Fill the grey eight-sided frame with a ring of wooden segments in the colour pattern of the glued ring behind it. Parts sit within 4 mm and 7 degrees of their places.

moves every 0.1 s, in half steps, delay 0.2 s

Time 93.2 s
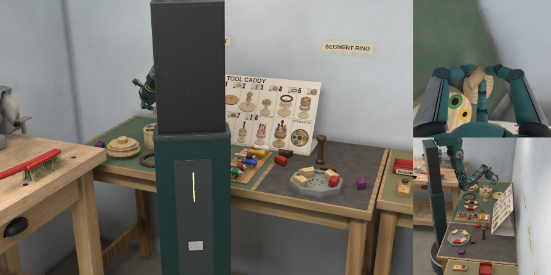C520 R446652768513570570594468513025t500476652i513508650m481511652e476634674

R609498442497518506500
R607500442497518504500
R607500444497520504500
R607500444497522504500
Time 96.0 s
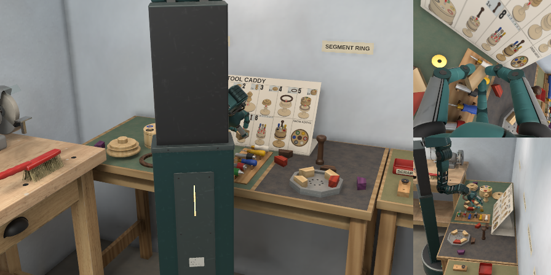C520 R532656694543570557589479459025t500476652i513508650m480511652e470634622

Rm505495498 B453500500
Rm506495497 B464500500
Rm506495497 B476500500
Rm506495497 B489500500
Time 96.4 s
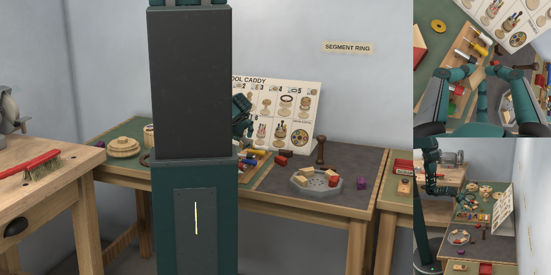C520 R534656669543570557589479459025t500476652i513508650m480511652e471634598

Rm505495497
Rm505495498
Rm505495498
Rm505495498
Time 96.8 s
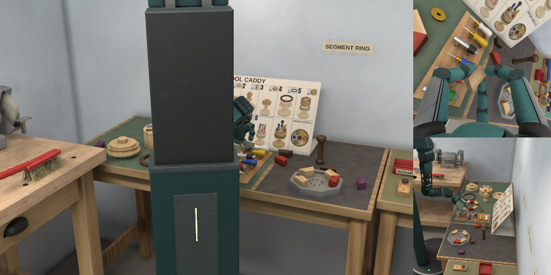C520 R534656663543570557589479459025t500476652i513508650m481511652e471634591

Rm506495497
Rm506495497
Rm506495497
Rm505495497
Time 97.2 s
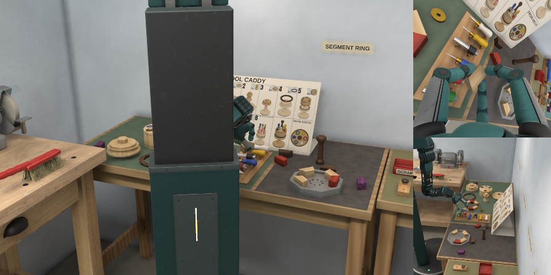C520 R534656663543570557589479459025t500476652i513508650m480511652e472634591

Rm505495497
R502498498m505495498
R516494488496504501500m505495498
R534488476492508503500m505495498
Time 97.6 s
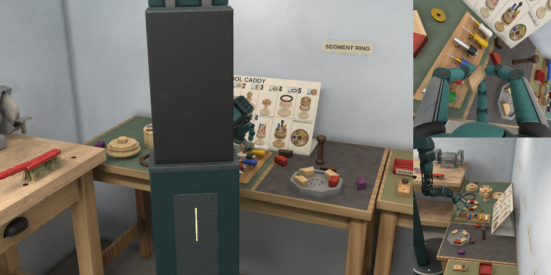C520 R534656663543570557589479459025t500476652i513508650m481511652e472634591

R560488462492514503500m506494497
R582490447490520501500m506494497
R593494438492522499500m506494497
R596498436494522497500m505494497
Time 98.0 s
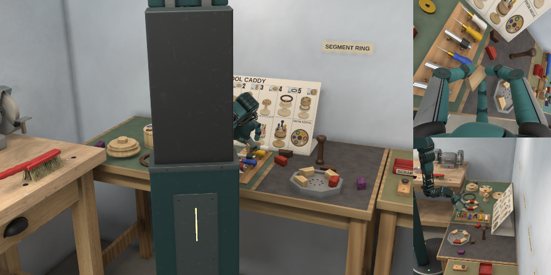C520 R541654658545573551587478455025t500476652i513508650m480511652e476635595

R594500436495522493500m505494497
R594500436495520493500m505494498
R594500436495518493500m505494498
R593502438495518493500m505494498
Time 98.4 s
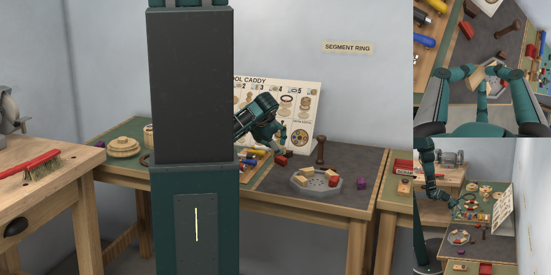C520 R562654644554574540578474443025t500476652i513508650m481511652e487636600

R591510438495518493500m506494497
R589520440495516493500m505494497
R573534452495512495500m505494497
R554544463496508497500m505494497
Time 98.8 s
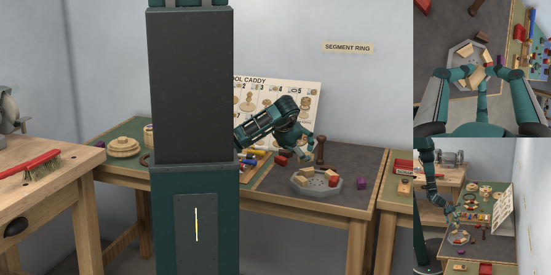C520 R583655630562573530569469434025t500476652i513508650m480511652e499635600

R529542478m505494497
R511534491498502500500m505494497
R502520498m505494497
Rm505494497
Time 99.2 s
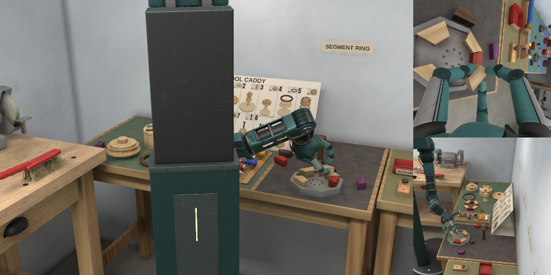C520 R595662622565572525564466431025t500476652i513508650m481511652e506633599

Rt500505499m505494497
Rm505494497
Rm505494498
R498506498500502500500m505494498
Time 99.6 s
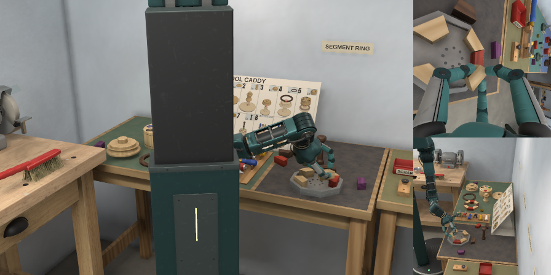C520 R596666622565572524564466431025t500476652i513508650m481511652e506633599

R497512495m505494498
R497518495m505494497
R498522498m505494497
R500524500m505494497
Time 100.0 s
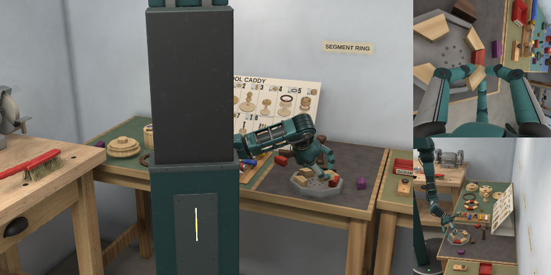C520 R596666621565572523563466431025t500476653i513508650m481511652e505634599

R500522500m505494497
R500520500m504494497
R502516498m504494497
R505510497m504494498
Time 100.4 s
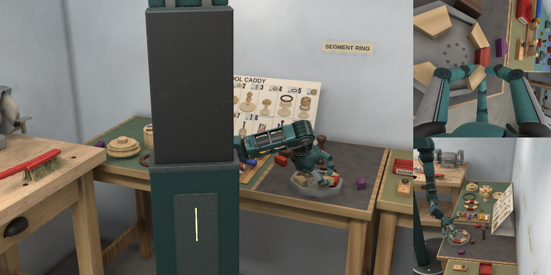C520 R595672621565572523563466430025t500476653i513508650m481511652e504634599

R507506495m504494498
R507504495m504494498
R505502497m505494498
Rm505494498
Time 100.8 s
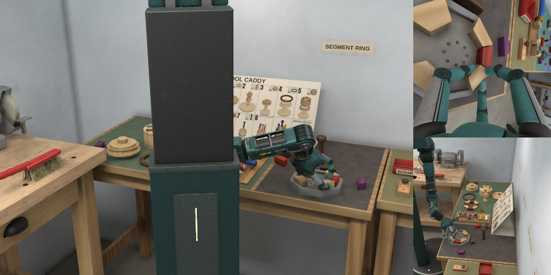C520 R596674620565572523563466430025t500476653i513508650m481511652e504634599

R500500500m505494498
Rm505494497
Rm505494497
Rt500504498m504495498
